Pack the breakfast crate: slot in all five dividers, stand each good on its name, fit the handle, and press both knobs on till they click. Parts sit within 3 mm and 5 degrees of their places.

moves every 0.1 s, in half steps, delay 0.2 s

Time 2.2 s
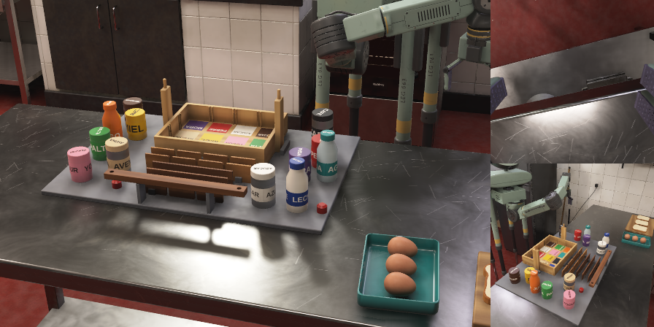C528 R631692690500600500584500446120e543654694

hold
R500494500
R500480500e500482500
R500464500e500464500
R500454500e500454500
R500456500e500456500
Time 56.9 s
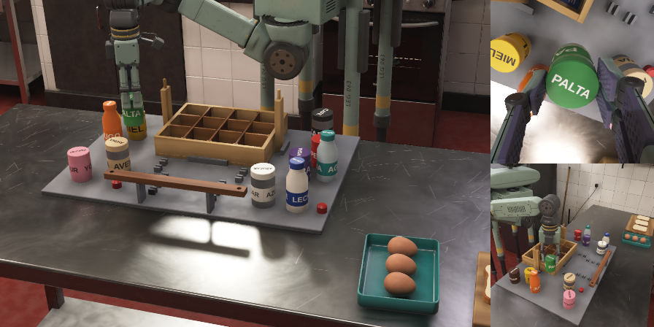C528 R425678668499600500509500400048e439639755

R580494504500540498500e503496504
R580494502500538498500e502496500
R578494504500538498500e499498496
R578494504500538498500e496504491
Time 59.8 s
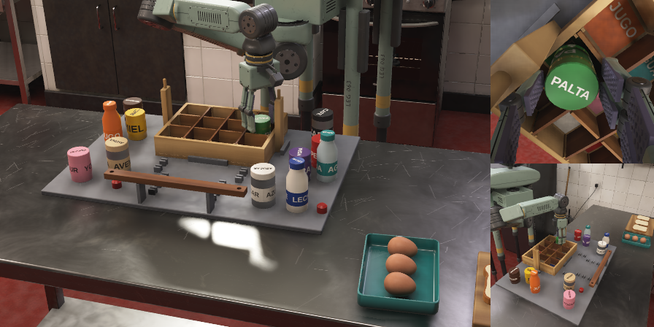C528 R498698673500600500415500447057e435646737

R508414501
R520422496
R534444488502498500500
R548470461502494500500e516490418
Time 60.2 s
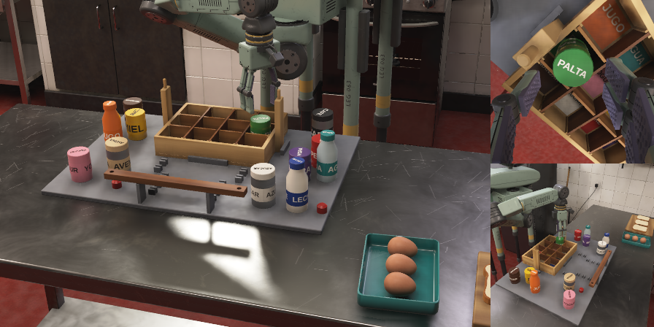C528 R499683673500600499415500447064e437640737

R555490431500490500500e515516377
R549514412500488500500e517528371
R540530405500488500500e526520394
R531538403500488500500e529514412
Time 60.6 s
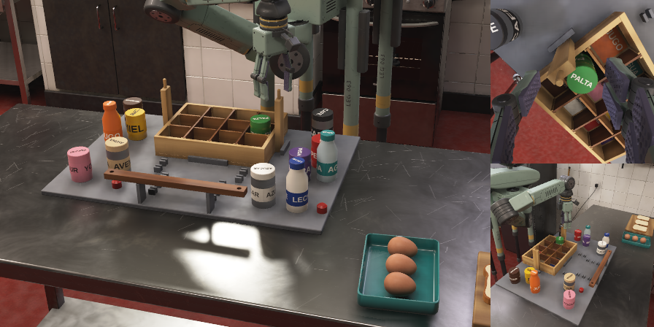C528 R508675665500600500417500444064e441638721

R523540400498488500500
R521540403498490500500
R519540415498492500500
R514536445496494499500
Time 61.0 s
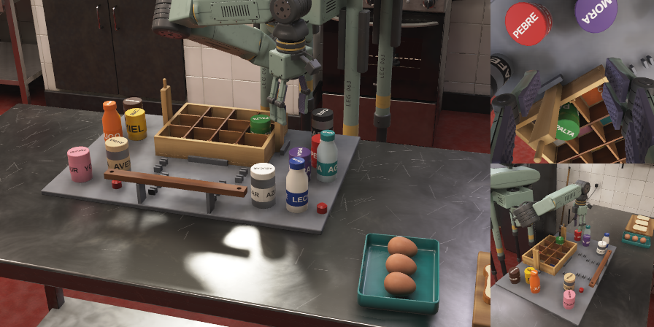C528 R516682645500600501423501436064e448641700

R507532470
R500520490
hold
R500500498
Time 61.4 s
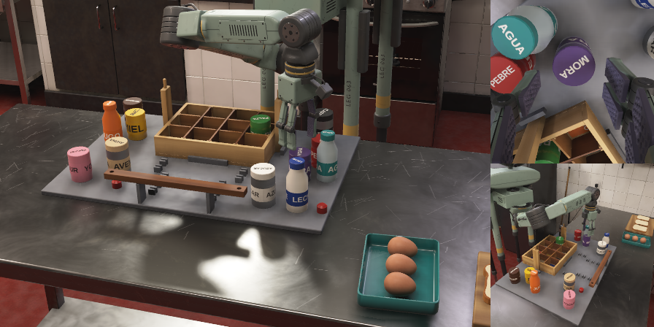C528 R519690632500600500426500433064e452645691

R500500498500500500500
R500500500
R500502500
R500516500
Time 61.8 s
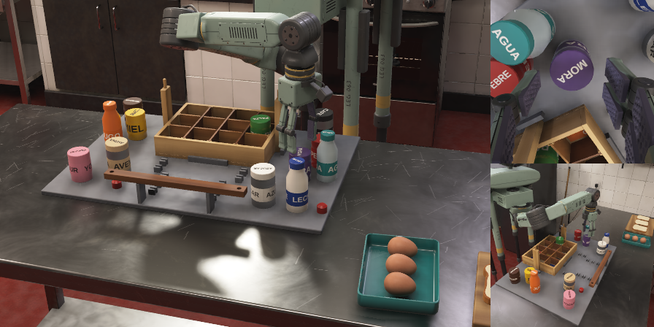C528 R519691631500600500426500433064e452645690

R500532500
R500536500
R500530500500500500478
R500522500
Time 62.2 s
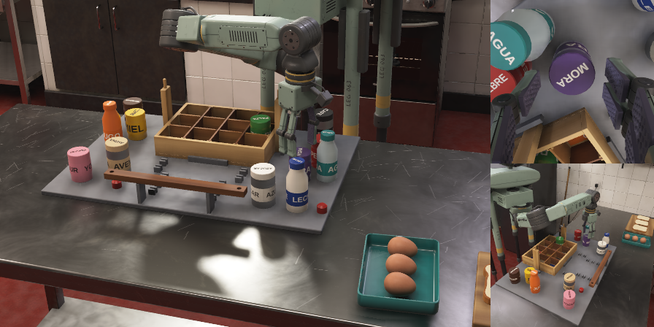C528 R519694631500600500426500433064e452647690

R500514500
R500506500
hold
hold
